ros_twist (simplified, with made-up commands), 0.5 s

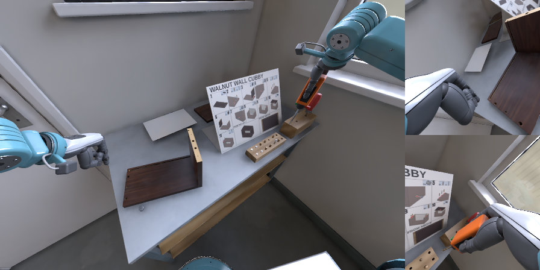R 558 -499 1050, 2 -3 -100, 59 -80 3, 37, tips 15 17 128, 22 69 129, 2 69 132. L 469 228 939, 0 0 -100, -97 26 0, 0, tips 21 -44 80, 18 -46 124, 6 -43 74. Base. Head -12 45. Camera 179 -17 1289, 69 -14 -71, -20 -98 0

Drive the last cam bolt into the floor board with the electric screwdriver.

right_twist: {linear: {x: -0.061, y: 0.117, z: -0.061}, angular: {x: -0.03, y: -0.03, z: 0.32}}
right_gripper: {position: 0.022}
right_thumb: {thumb_x: 0.000, thumb_y: 0.000, thumb_z: 0.000}
right_index: {index_x: 0.000, index_y: 0.000, index_z: 0.000}
right_middle: {middle_x: 0.000, middle_y: 0.000, middle_z: 0.000}
left_twist: {linear: {x: 0.000, y: 0.000, z: 0.000}, angular: {x: 0.00, y: 0.00, z: 0.00}}
left_gripper: {position: 0.000}
left_thumb: {thumb_x: 0.000, thumb_y: 0.000, thumb_z: 0.000}
left_index: {index_x: 0.000, index_y: 0.000, index_z: 0.000}
left_middle: {middle_x: 0.000, middle_y: 0.000, middle_z: 0.000}
cmd_vel: {linear: {x: 0.000, y: 0.000}, angular: {z: 0.000}}
head: {pan: 0.00, tilt: 0.00}
